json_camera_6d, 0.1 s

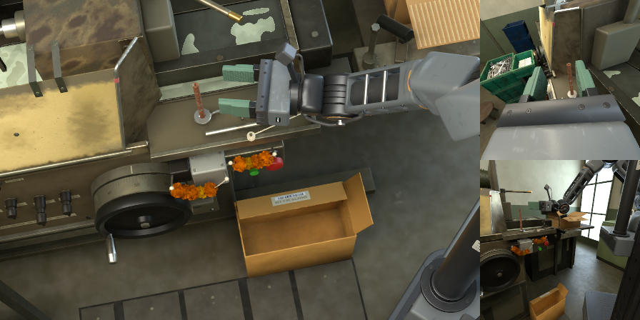R -19 -116 1320, -99 -7 9, 10 -92 37, 50. Camera 2188, -6 -39 -92
{"arm": {"position": [-0.019, -0.116, 1.320], "rotation": [-0.052, -0.380, -0.924, 0.101, -0.922, 0.374], "gripper": 0.050}}

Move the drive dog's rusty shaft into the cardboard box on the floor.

{"arm": {"position": [-0.018, -0.107, 1.339], "rotation": [-0.052, -0.380, -0.924, 0.101, -0.922, 0.374], "gripper": 0.050}}
